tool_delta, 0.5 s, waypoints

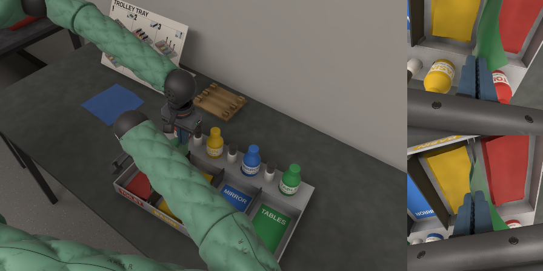R -141 748 535, 10 98 15, -84 0 54, 2. L -63 750 652, 0 100 -1, -84 0 54, 2. Base. Camera 922, 0 75 67, 100 0 0

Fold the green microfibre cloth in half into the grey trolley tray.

R501496501500500500502 L500496501500500500502 B507431500
